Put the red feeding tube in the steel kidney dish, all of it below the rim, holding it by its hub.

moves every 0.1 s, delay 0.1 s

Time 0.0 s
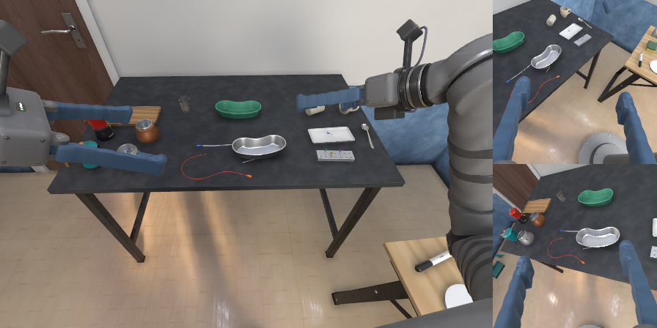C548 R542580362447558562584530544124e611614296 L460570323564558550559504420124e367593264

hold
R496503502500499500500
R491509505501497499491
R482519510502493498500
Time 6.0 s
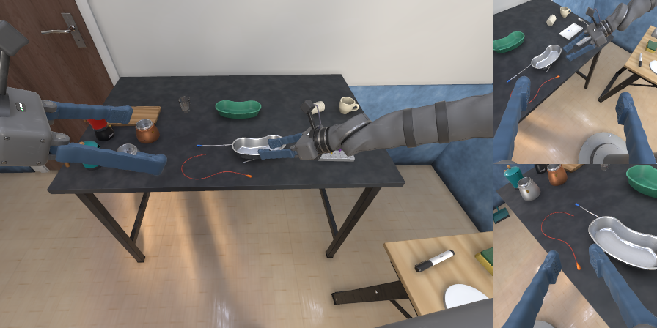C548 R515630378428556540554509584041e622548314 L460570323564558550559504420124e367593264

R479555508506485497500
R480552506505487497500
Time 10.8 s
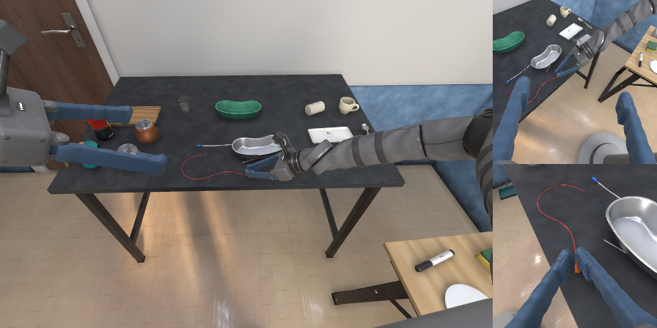C548 R502657380424557530536500593004e607569324 L460570323564558550559504420124e367593264

R496474502
R497486501499499500500
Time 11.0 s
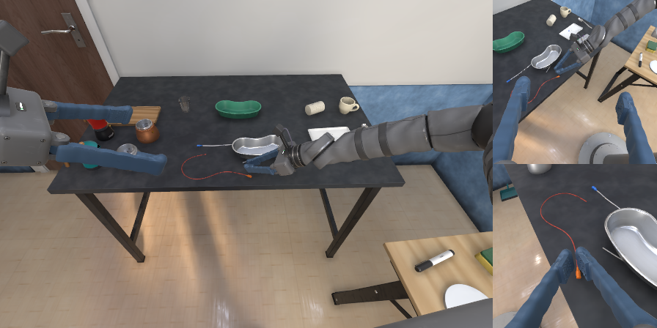C548 R502651381424557530536500593004e607563325 L460570323564558550559504420124e367593264

hold
hold
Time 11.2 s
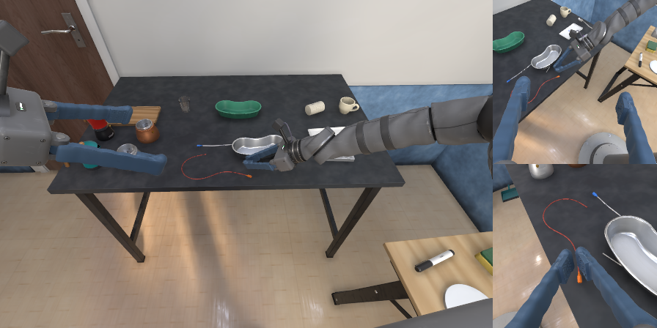C548 R501648381424557529536500593004e607560325 L460570323564558550559504420124e367593264

R500500500
R500500500500500500528
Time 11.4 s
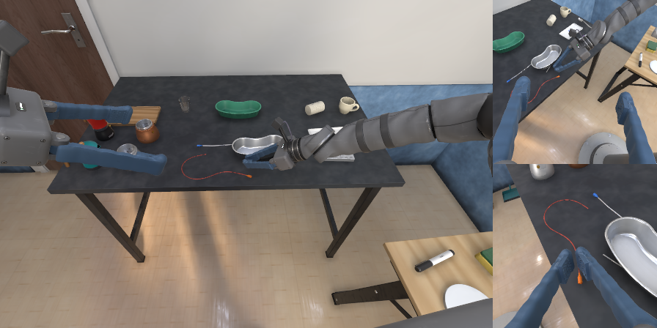C548 R501648381423557529535500594004e606560325 L460570323564558550559504420124e367593264

R501504499
R503510499
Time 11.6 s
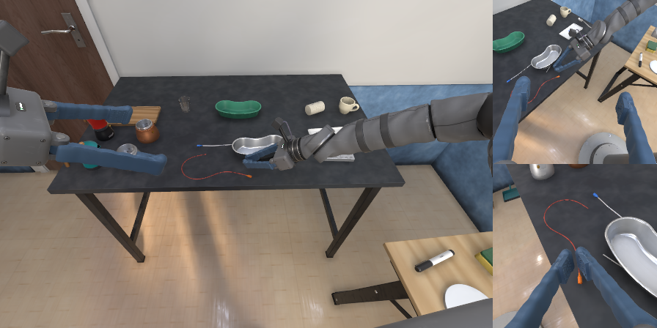C548 R501648381423557529535500594004e606560326 L460570323564558550559504420124e367593264

R506519498
R508526498
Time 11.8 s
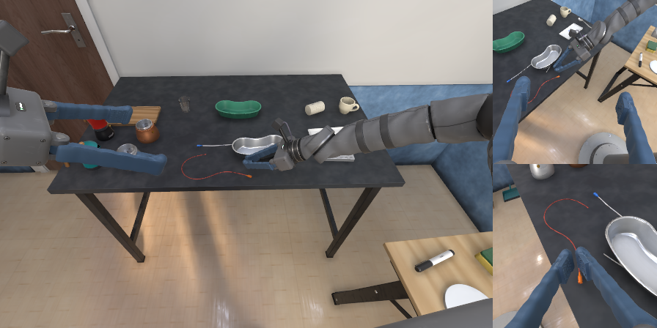C548 R501649381423558529535500594008e607560325 L460570323564558550559504420124e367593264

R507527497
R506523497
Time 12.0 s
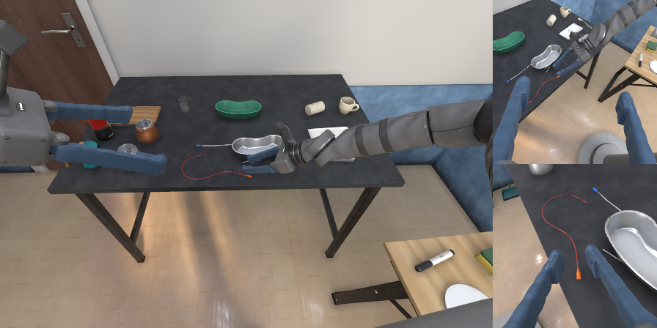C548 R502652381423558529535501594032e607563325 L460570323564558550559504420124e367593264

R504515498501501500500
R503509499
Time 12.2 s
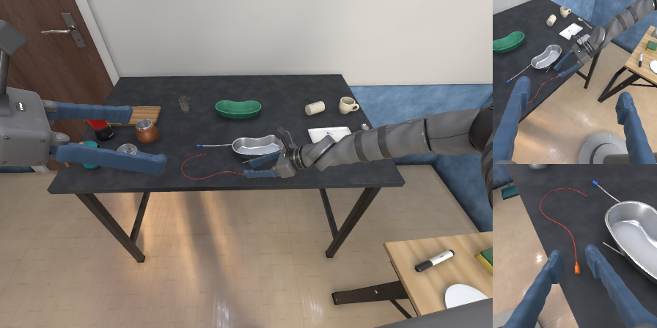C548 R503656380423557529535501594032e607567324 L460570323564558550559504420124e367593264

hold
hold
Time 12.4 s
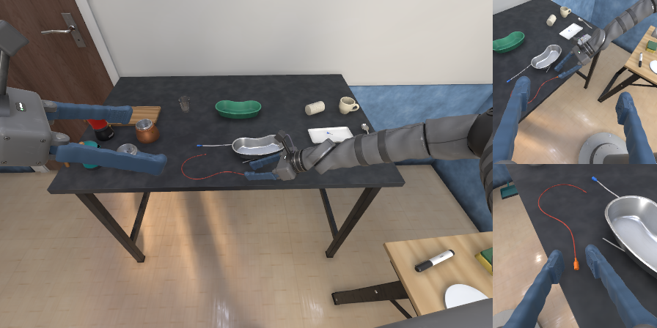C548 R504658380424557529536500593032e608569324 L460570323564558550559504420124e367593264

hold
hold
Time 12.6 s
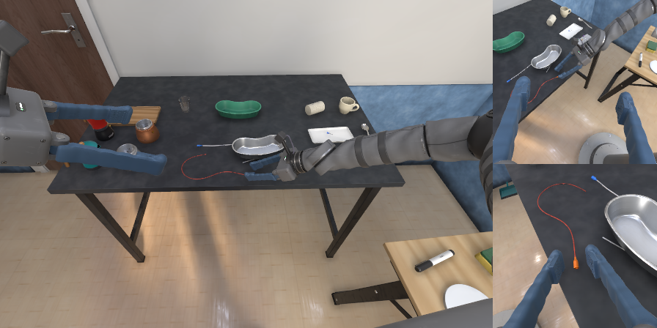C548 R504658380424557530536500593032e608570323 L460570323564558550559504420124e367593264

R499500500500500500490
R499502500
R498504500
R497505500
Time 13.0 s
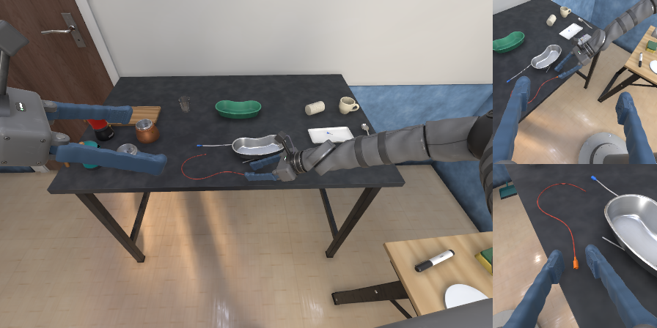C548 R504659380424557530536500593032e608570323 L460570323564558550559504420124e367593264

R497506500
R497506500
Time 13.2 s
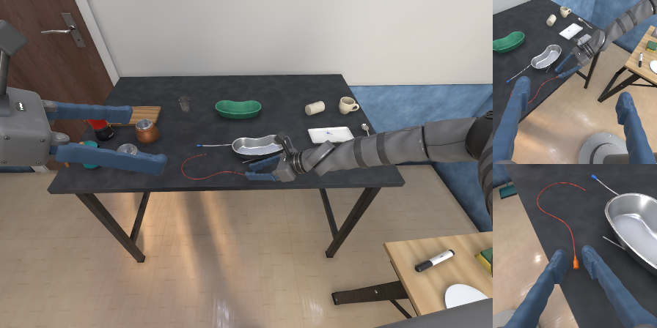C548 R503659380424557530536500593022e608570323 L460570323564558550559504420124e367593264

R497507500
R497506501
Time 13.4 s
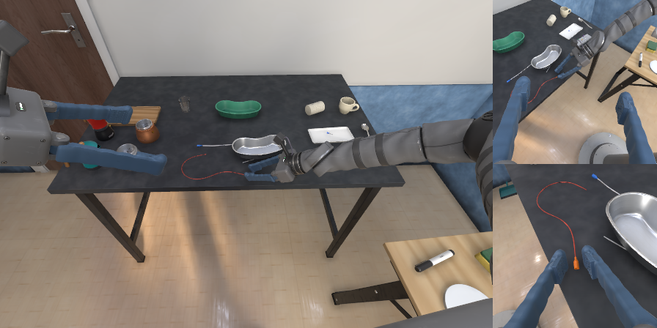C548 R503660380424557530536500593022e607571324 L460570323564558550559504420124e367593264

R497506501
R497506501
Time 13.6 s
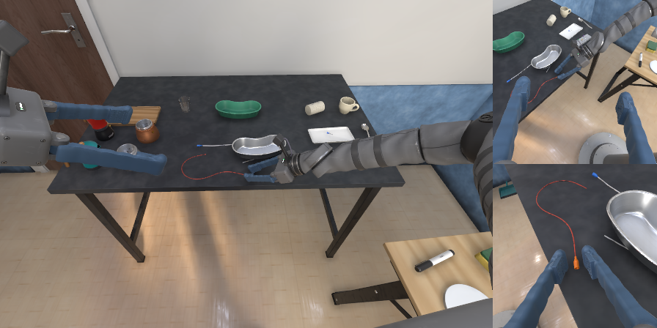C548 R502661380424557530536500593022e607572324 L460570323564558550559504420124e367593264

R497506500
R497506500
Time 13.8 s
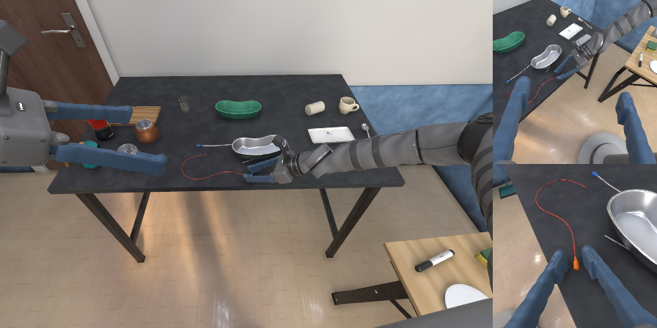C548 R502662380424557530536500593022e606573324 L460570323564558550559504420124e367593264

R500500500
hold
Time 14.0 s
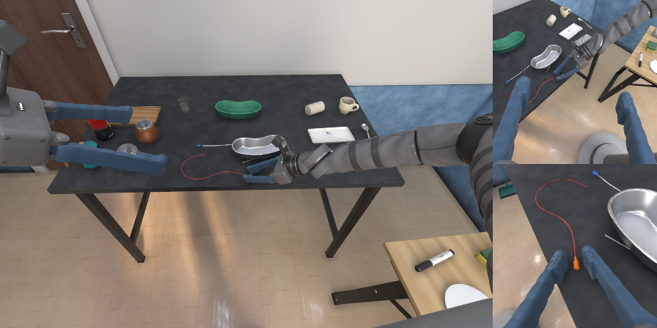C548 R502662380424557530536500593022e606574324 L460570323564558550559504420124e367593264

hold
hold
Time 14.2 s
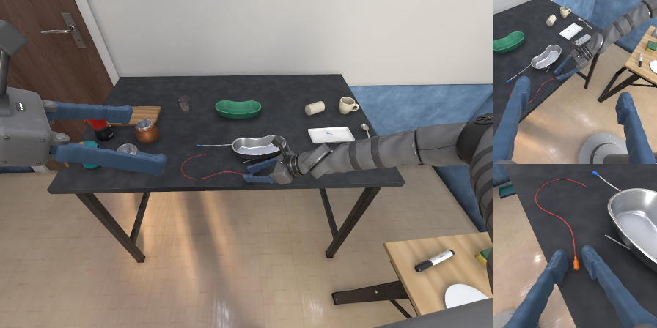C548 R502662380424557529536500593022e606573324 L460570323564558550560504420124e367593264

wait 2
R500503500
R500506500500500500485
hold
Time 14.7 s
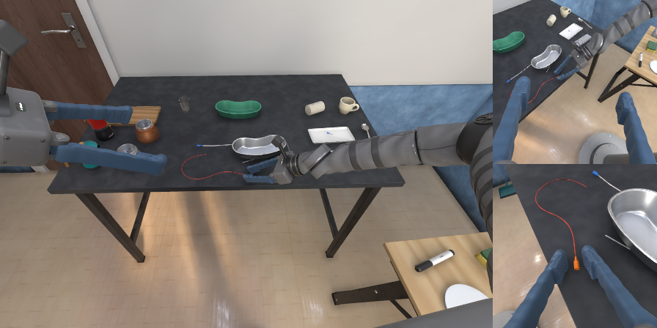C548 R502662380424557530536500593022e606573324 L460570323564558550559504420124e367593264

hold
hold
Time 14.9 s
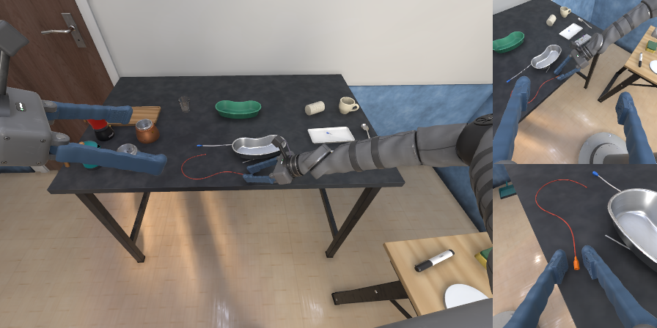C548 R502662380423557530536500593022e606574324 L460570323564558550559504420124e367593264

R501506500
hold
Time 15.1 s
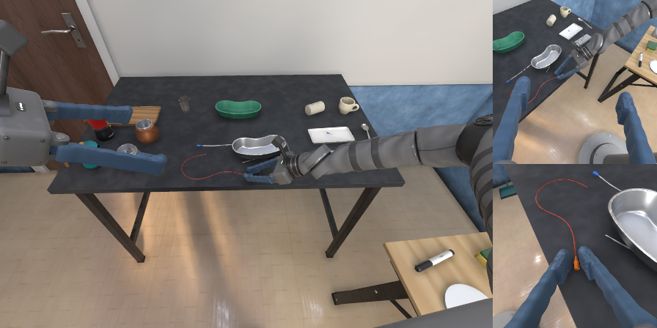C548 R502663380423557530536500593006e606574324 L460570323564558550559504420124e367593264

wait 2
R501501500499500500500
R501496500
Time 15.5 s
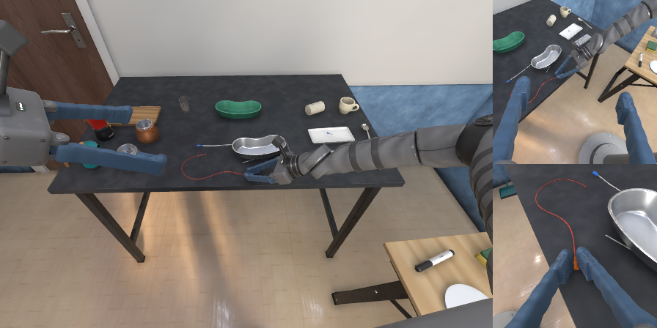C548 R502663380423557530536500593006e606574324 L460570323564558550559504420124e367593264

R501488500
R500478500
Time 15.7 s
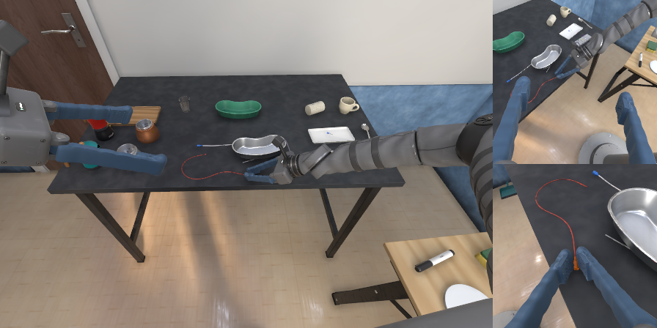C548 R502662380423557529536501593006e606574324 L460570323564558550559504420124e367593264

R498469501
R496462501500499500500
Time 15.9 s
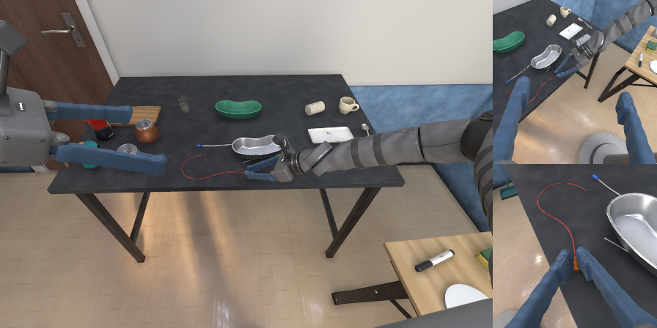C548 R502659380423557529536500593006e607571324 L460570323564558550559504420124e367593264

R494456503500498500500
R492450505
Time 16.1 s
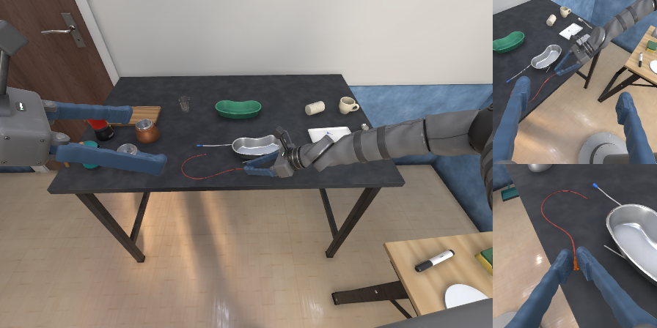C548 R502655380423557529536501593006e607567324 L460570323564558550559504420124e367593264

R488443507500497499500
R485438508500497499500
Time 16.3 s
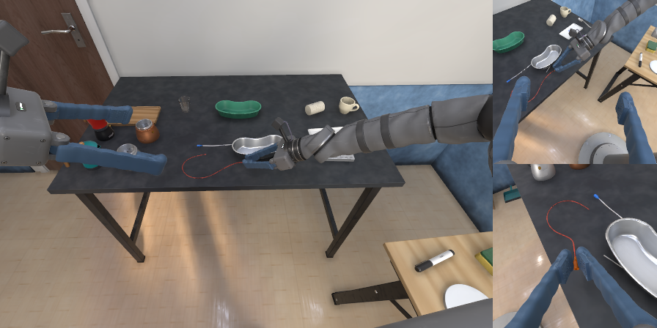C548 R500645381423557528535500594006e607560325 L460570323564558550559504420124e367593264

R482434510500496499500
R480434512500496500500
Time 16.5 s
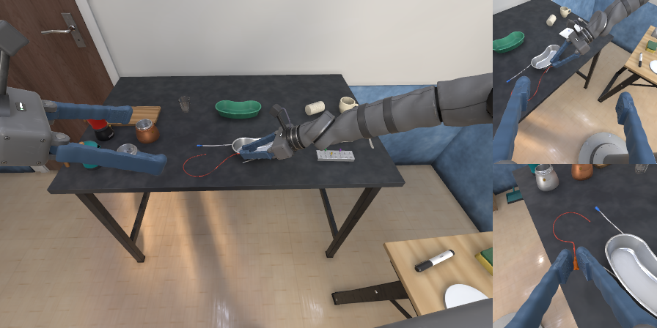C548 R498636382423557527533500594006e605552326 L460570323564558550559504420124e367593264

R477434514499496500500e470440502
R475435515499496500500e467442501
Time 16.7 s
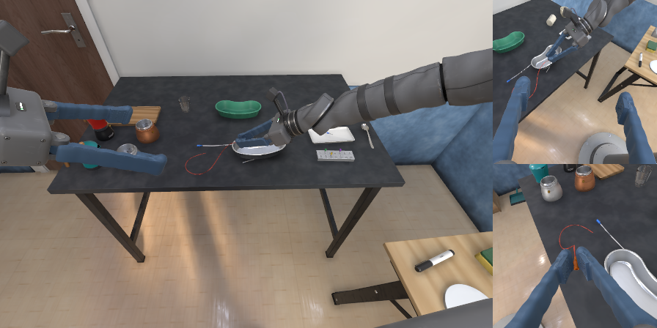C548 R495625384422557526531500595006e602542327 L460570323564558550559504420124e367592264

R474434516500496500500
R474434516500496500500e469453496
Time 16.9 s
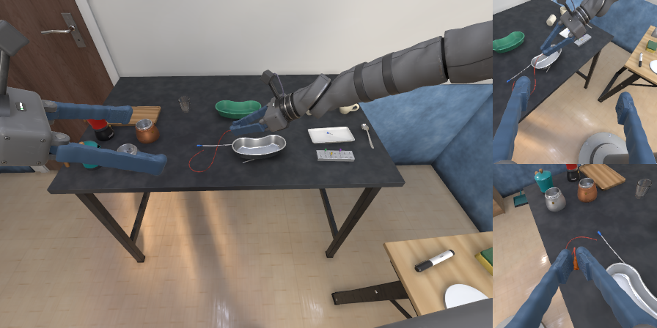C548 R491615387421557524529501596006e597533327 L460570323564558550559504420124e367592264

R477434516500496500500e475462494
R480434515500496499500e482470494
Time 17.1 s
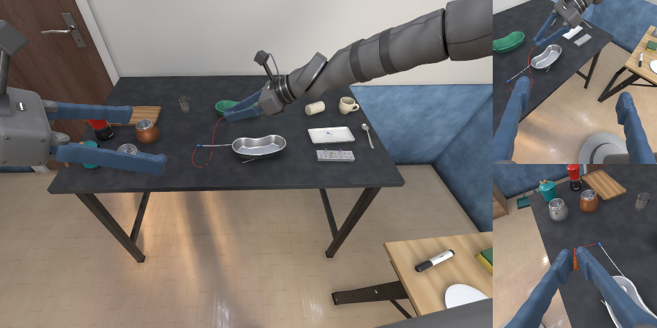C548 R487605389421557522527501596006e592526327 L460570323564558550559504420124e367592264

R485434513e490477493
R490434512500497500500e496482493
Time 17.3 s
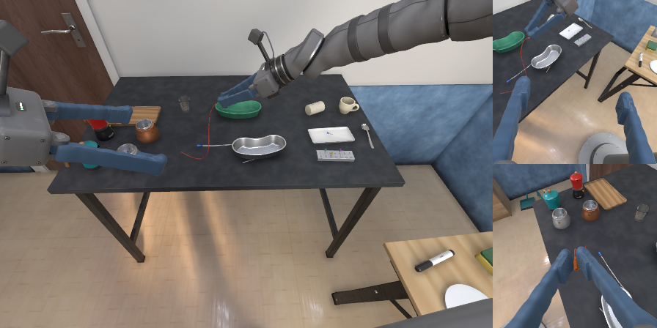C548 R484595392421557520525501597006e589520326 L460570323564558550560504420124e367592264

R496435511500497500500e501488493
R502438511500496500500e505494495
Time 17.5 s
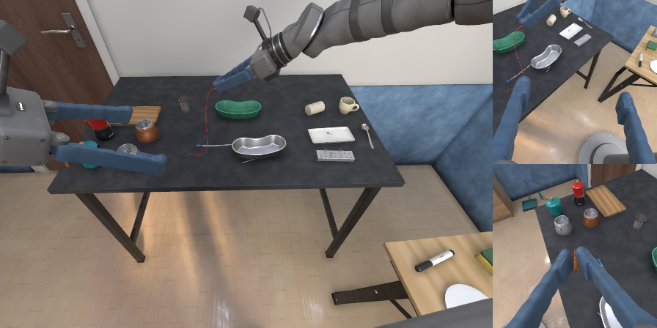C548 R482587393421558519524501597006e588517325 L460570323564558550559504420124e367592264

R511443510500496500500e511499496
R520450510500496500500e515505497
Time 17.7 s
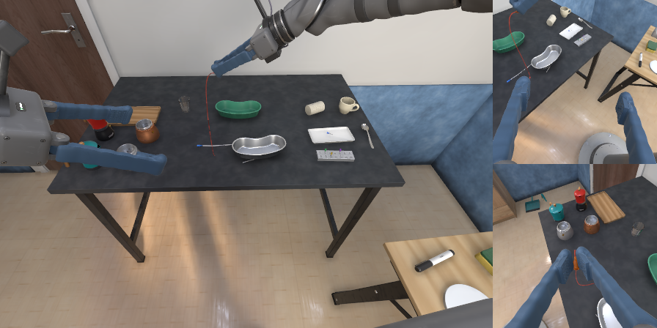C548 R482575395420558517521500598006e588515324 L460570323564558550559504420124e367593264

R529459511e518508496
R536467511500497500500e518507496
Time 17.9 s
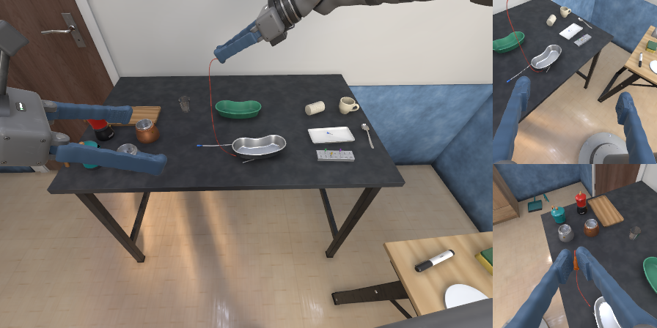C548 R485567396420558516519500598006e590515323 L460570323564558550559504420124e367593264

R540475511500497500500e516505495
R540482511500497500500
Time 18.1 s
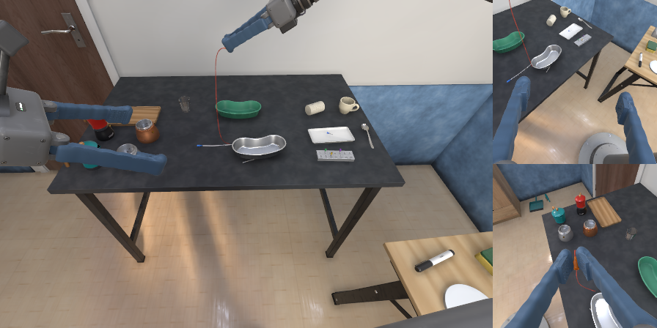C548 R489563398420558515519500598006e593517322 L460570323564558550559504420124e367593264

R538489510
R536495510500498500500
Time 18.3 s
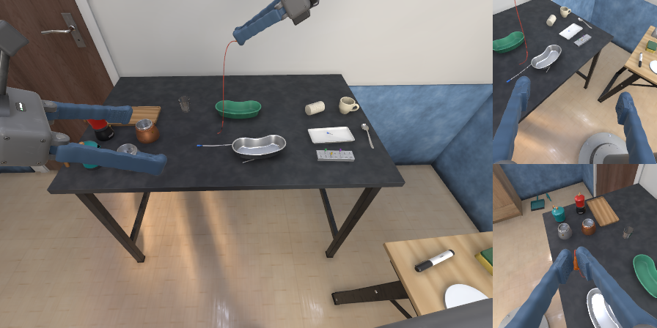C548 R497559400419558513517500599006e595517322 L460570323564558550559504420124e367593264

R533501509
R530504508e513514500
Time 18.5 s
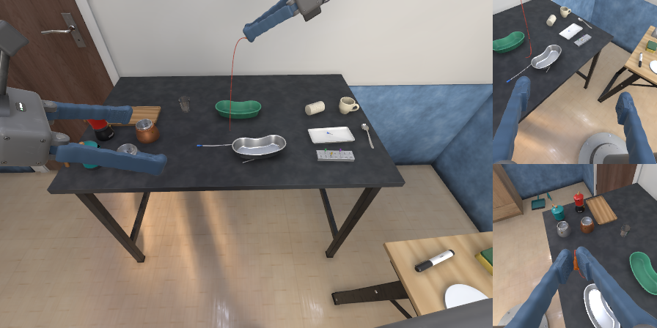C548 R503558401419558513516500599006e597518321 L460570323564558550559504420124e367593264

R525505506
R519505505
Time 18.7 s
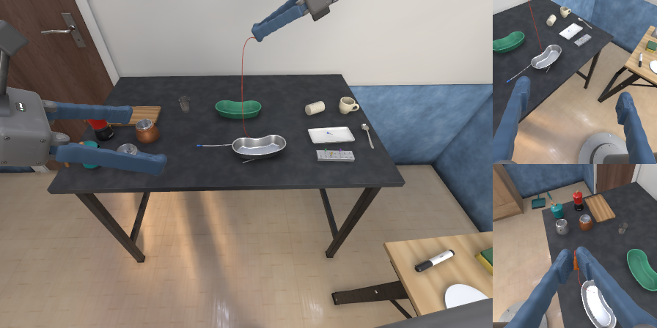C548 R507559403419558512515500599006e599520321 L460570323564558550559504420124e367593264

R512504503
hold
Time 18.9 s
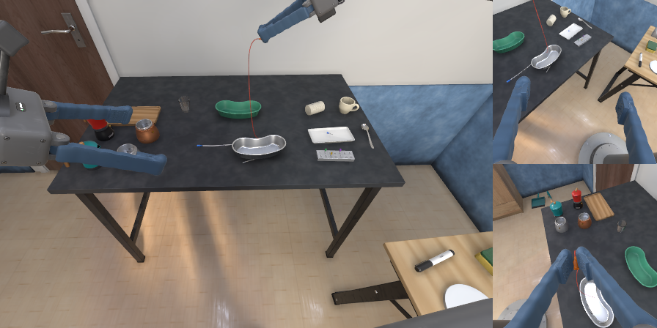C548 R510560403419558512515500599006e601522321 L460570323564558550559504420124e367593264

hold
hold
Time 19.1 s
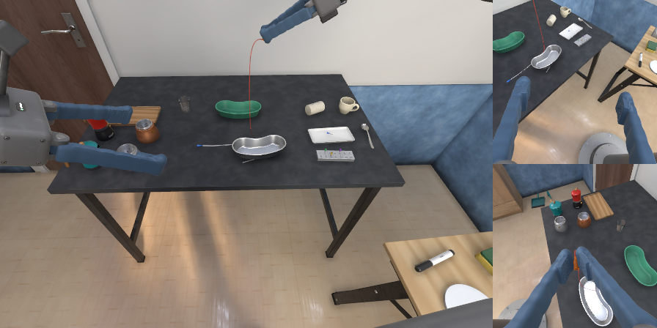C548 R511560404419558512515500599006e601523321 L460570323564558550559504420124e367593264

hold
hold
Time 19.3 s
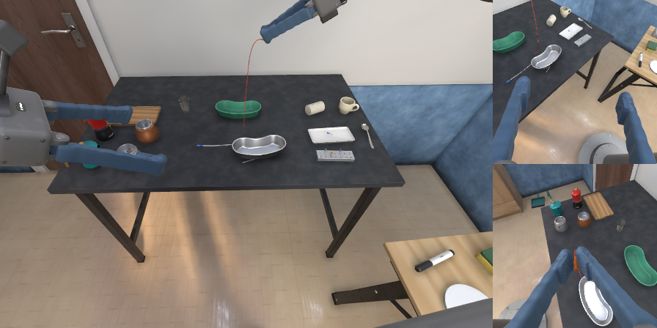C548 R511560404419558512515500599006e602523321 L460570323564558550559504420124e367593264

hold
hold
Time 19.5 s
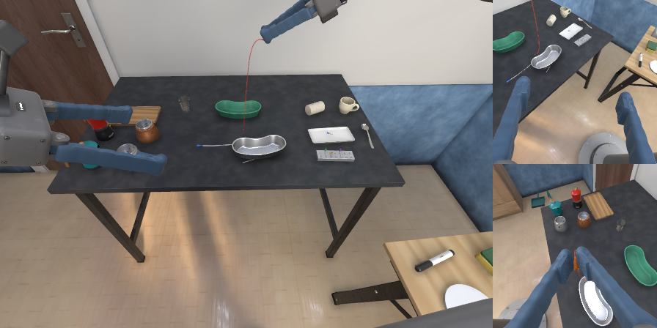C548 R511560404419558512515500599006e602523321 L460570323564558550559504420124e367593264

hold
hold
